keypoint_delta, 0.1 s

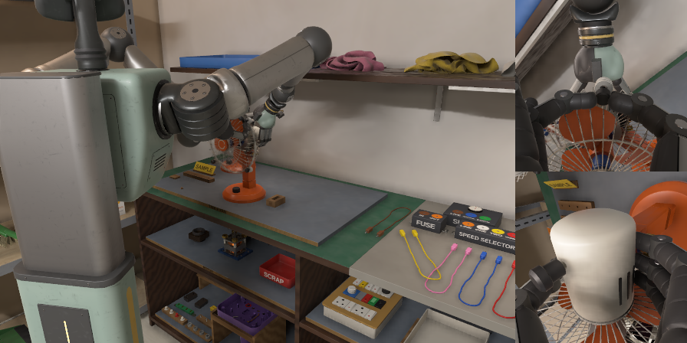R -37 346 1466, -53 76 37, 56 64 -52, 66, tips 0 -45 144, 23 37 146, 0 38 146, -23 40 146. L -50 258 1331, 69 -2 73, 50 75 -44, 10, tips 0 16 130, 23 -89 140, 0 -11 129, -23 -78 145. Base. Camera 1369, -1 31 95, 100 2 0

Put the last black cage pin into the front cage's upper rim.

R501507502509510491492491504t500548484i500477496m500476495r500474495 L504502499492489508500503499t500486491i500500500m500523482r500499500 B500500500
